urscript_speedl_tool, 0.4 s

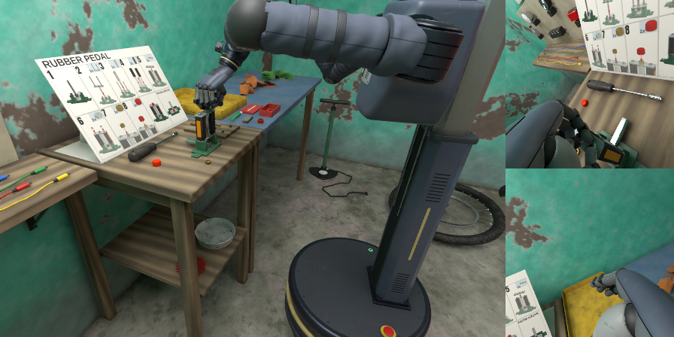R -6 101 1181, -74 57 -36, -48 -7 88, 96, tips 15 -12 123, 21 106 124, 4 106 125, -13 107 122, -28 104 102. L -122 272 864, 0 100 0, 81 0 59, 0, tips 18 -34 106, 19 -55 107, 7 -44 73, -10 -40 65, -21 -39 58. Base. Camera 1190, 1 48 88, 100 -3 0

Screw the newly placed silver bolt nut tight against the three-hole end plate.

speedl(in_tool([0.000, 0.000, 0.000, 0.00, 0.00, 0.00]), a=5) # right
rq_move(0) # right
set_thumb([0.000, 0.000, 0.000]) # right
set_index([0.000, 0.000, 0.000]) # right
set_middle([0.000, 0.000, 0.000]) # right
set_ring([0.000, 0.000, 0.000]) # right
set_little([0.000, 0.000, 0.000]) # right
speedl(in_tool([0.002, -0.002, -0.002, 0.00, 0.00, 0.51]), a=5) # left
rq_move(255) # left
set_thumb([-0.001, -0.003, 0.000]) # left
set_index([-0.001, 0.002, -0.002]) # left
set_middle([0.000, -0.001, -0.006]) # left
set_ring([0.000, 0.000, -0.006]) # left
set_little([-0.001, -0.001, -0.005]) # left
set_base([0.000, 0.000, 0.000])
